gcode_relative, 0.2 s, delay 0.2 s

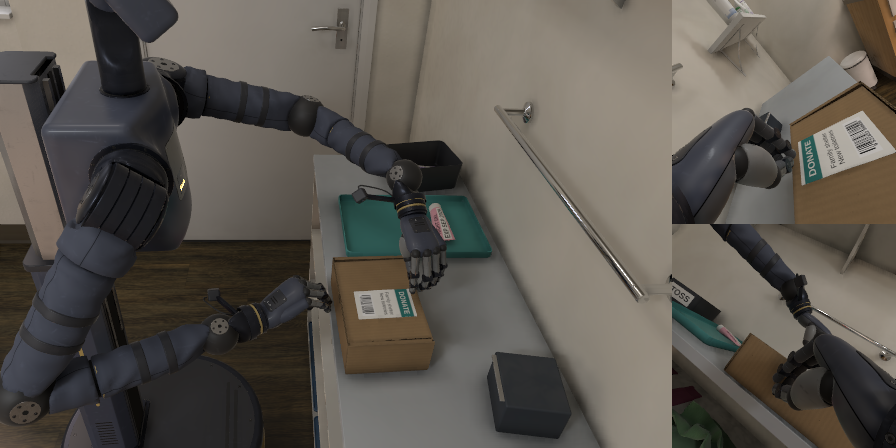R 381 -119 830, 73 34 -59, 54 25 80, 0, tips 15 40 125, 21 54 126, 4 52 126, -13 55 122, -28 55 110. L 567 -155 893, 4 -34 -94, -9 93 -34, 0, tips 15 -44 122, 22 -53 126, 4 -49 125, -13 -51 122, -27 -53 109. Base. Camera 258 -911 1611, 15 79 -59, 99 -14 6

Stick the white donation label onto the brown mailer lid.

T1 G91 G1 X18.3 Y-0.8 Z-0.7
T1 M100 (thumb) 0.1 6.4 -2.7
T1 M100 (index) -1.0 -3.9 -1.6
T1 M100 (middle) 0.0 -1.6 -0.8
